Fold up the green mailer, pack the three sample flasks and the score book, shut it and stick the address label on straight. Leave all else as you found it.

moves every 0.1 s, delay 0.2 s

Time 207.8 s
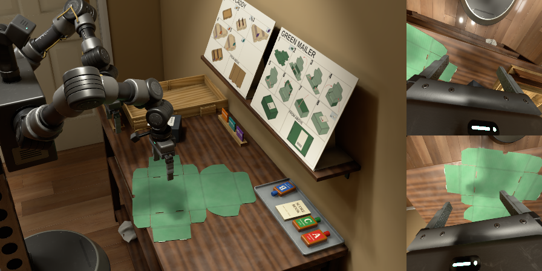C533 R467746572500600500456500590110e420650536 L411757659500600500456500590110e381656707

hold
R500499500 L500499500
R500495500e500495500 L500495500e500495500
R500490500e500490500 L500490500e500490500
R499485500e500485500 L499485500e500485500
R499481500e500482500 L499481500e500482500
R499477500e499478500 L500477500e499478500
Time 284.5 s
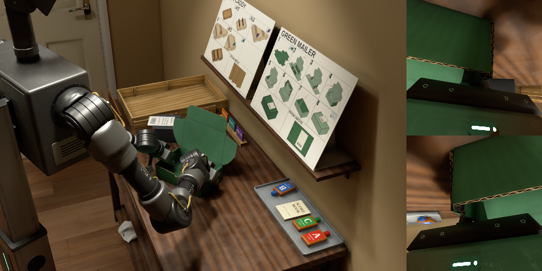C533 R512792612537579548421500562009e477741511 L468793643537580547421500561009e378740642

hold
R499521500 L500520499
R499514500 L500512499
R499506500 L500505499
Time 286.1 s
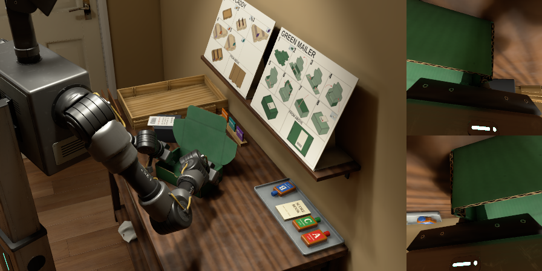C533 R512793612537580548421500562009e477742511 L468793643536581547421500561010e377741643

R499517501501500500508 L501516501
hold
hold
L502514502
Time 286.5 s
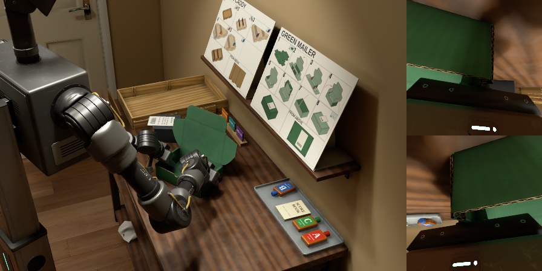C533 R512794612537580547421500562010e477742512 L468794643535581546421500561010e377741641

hold
L502514502
hold
hold
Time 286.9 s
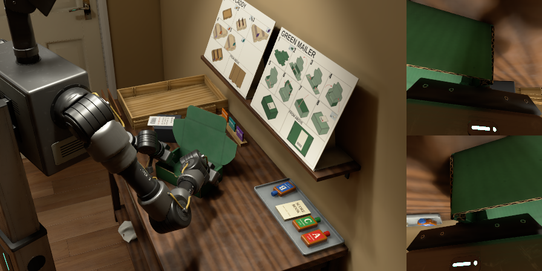C533 R512794612537580547421500562010e477742512 L468794643535582546421500561010e377741641

hold
R500517501 L502512502
R500518501 L502509502
R500519501 L502507502
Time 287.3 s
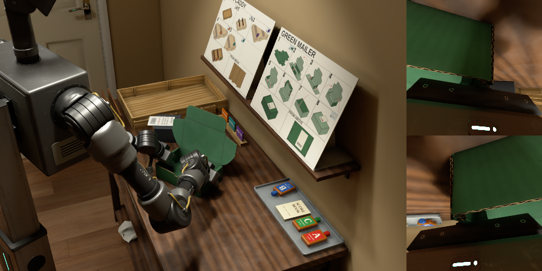C533 R512794612537581546421500562010e477742512 L468794643535582545421500561010e377742641

R500520501 L502506502
hold
hold
hold
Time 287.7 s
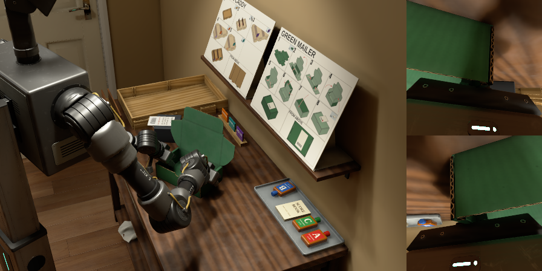C533 R512794612536581546421500562010e476742512 L468794643536582545421501561009e377742641

R500515501 L502510502
R500510501 L502514502
R500506501 L502517502
R500503501 L502519502
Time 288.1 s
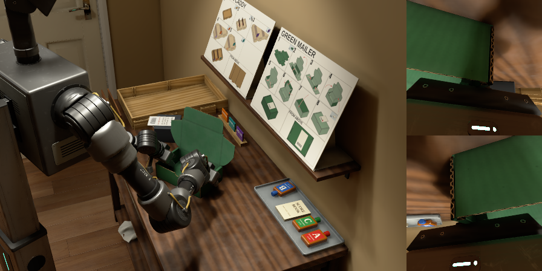C533 R512794612536581546421500562010e476742512 L468794643535582545421500561010e377742641

R500501502
R500500503
R500499503 L501512503
R500499503 L501505503
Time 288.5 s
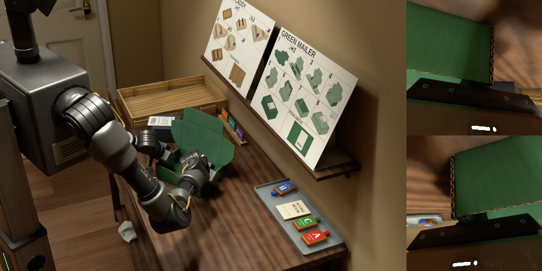C533 R512794611537581546422500562010e476742512 L468795643535582545421500561010e377742641

R500497503 L501499503
R500496502502499499516 L502494502502500498516
R500496501501500500500 L502493502
R499497500500500500500 L501494501
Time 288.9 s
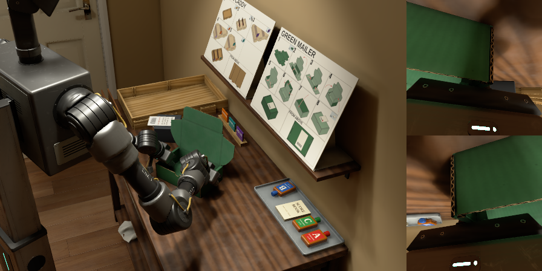C533 R512793612537580548421500562010e476742510 L468794643535581546421500561010e377741643

R500497500
L499500500501500500500
hold
L500501500
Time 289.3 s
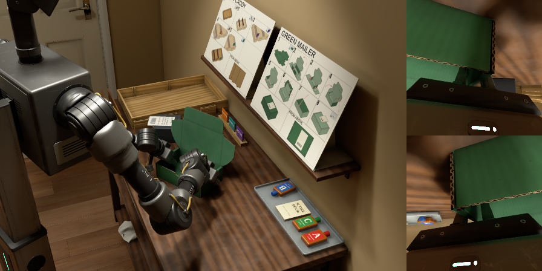C533 R512792612537580548421500562026e476742511 L468792643536581547421500561026e377741644

hold
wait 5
L499501500
hold
hold
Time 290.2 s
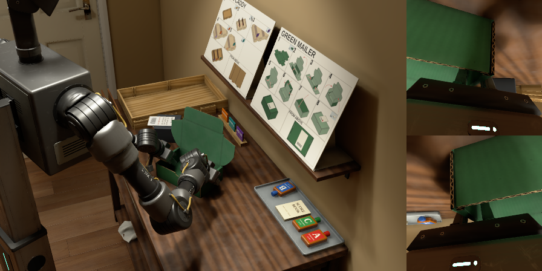C533 R512792612537580548421499562026e476742511 L468792643536581547421500561026e378740644

hold
R497486497500500500508e503498497 L497485496500500500508
R495470493 L494470493
R496457490 L491457493
R499453486 L487453496500501500511
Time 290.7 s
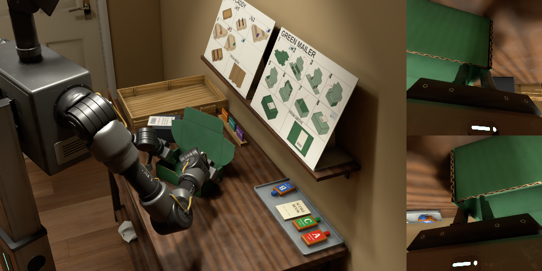C533 R511784610537580548421499562034e477742509 L467784641536581547421500562034e378739647

R508458480500501501500e492506516 L483455502500504498500
R516468475499503501500e504498515 L480463508500507498500
R514482482e510495509 L485478507500506499500e479499516
R506493492 Le484506502
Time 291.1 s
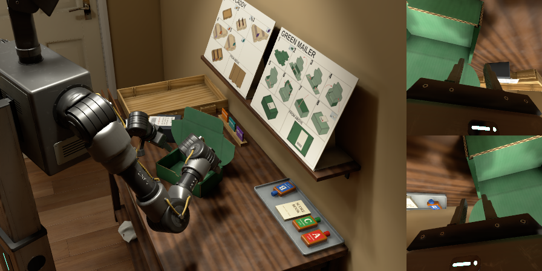C533 R514768602537580547422499563034e475743513 L460767643541580544425502567045e376733659

R501500498 L499499500e489509494
Le492508492
Le493509492
Le495509491
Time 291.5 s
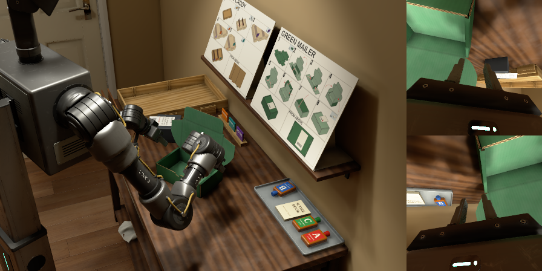C533 R515768601537580547423499563034e476742514 L459766643542580544426501567045e371736658

Le496508490
Le497507489
Le498507488
Le500507487
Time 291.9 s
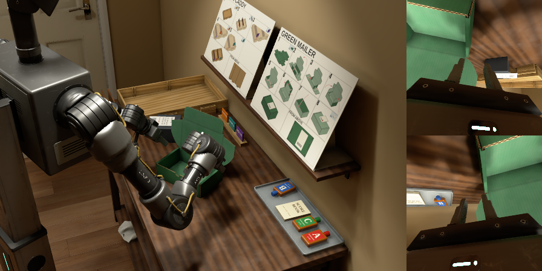C533 R515768601537580547423499563034e477742515 L459766643542580544426502567045e369739654

Le502506486
R506500494500501500525e507496494 L497498503500503499500e496506490
R520498480499504500500e523485479 L490494509500509497500e480507500
R534500471499507501500e531477470 L483490515501515495500e464508507
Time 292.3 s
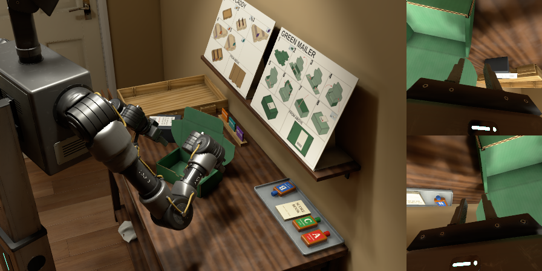C533 R516768600537580546423499564036e477742514 L459766643543579543427502569045e369742649

R543505473499509502500e524480475 L480488517501517494500e457510503
R546514482498510502500e513488487 L483488516500518493500e460514489
R547521492498511502500e509493499 L491488516500518493500e472515475
R547525499498511502500 L499491515501518494500e488511476
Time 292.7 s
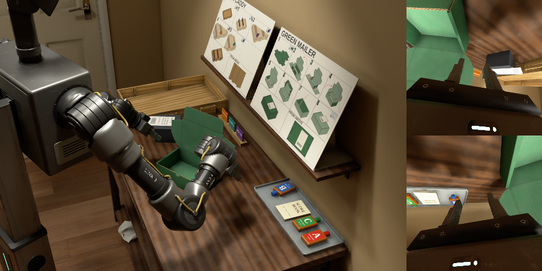C533 R531770591541582540431499572059e487735505 L452762649558575532445507583045e353746648

R548526502498511501500 L509493515501517494500e500502494
R544525502498510501500 L518494514501517494500e504495514
R535520502498509501500 L525495514501517494500
R523513502499506500500 L525496513501516494500
